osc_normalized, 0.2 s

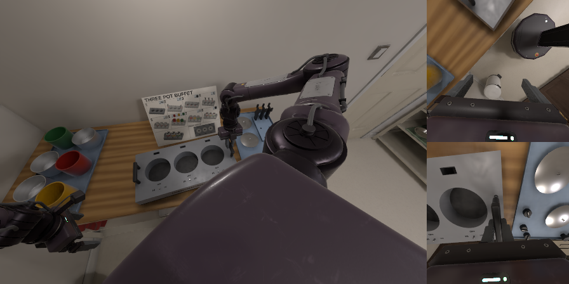R 305 -427 134, -18 11 -98, -53 -85 0, 15. L 435 193 215, 0 -1 -100, -100 -1 0, 110. Base. Head -49 55. Camera 102 -56 761, 37 -43 -82, -76 -65 0

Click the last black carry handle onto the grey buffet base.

[0.003, 0.000, -0.033, 0.000, 0.000, 0.000, 1.00, 0.000, 0.000, 0.000, 0.000, 0.000, 0.000, -1.00, 0.000, 0.000, 0.000, 0.000, 0.000]
